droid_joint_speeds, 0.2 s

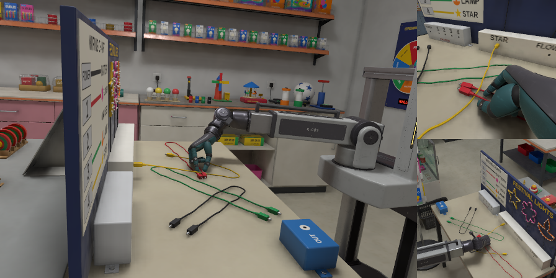R joints 16 92 64 43 -66 -15, 679 -20 14, -1 57 -82, 100 4 1, 0, tips 18 40 123, 15 67 123, 6 37 87, -8 31 78, -19 33 71. Torso joints 470. Base. Camera 994 972 363, -31 -92 -23, -95 30 7

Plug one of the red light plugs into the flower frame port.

[0.00, 0.00, 0.000, 0.00, 0.00, 0.00, 1.00, 0.006, 0.041, -0.023, 0.007, -0.070, -0.012, 0.003, -0.005, -0.015, 0.000, -0.004, -0.018, 0.003, -0.006, -0.017, 0.000, 0.000, 0.000, 0.00]
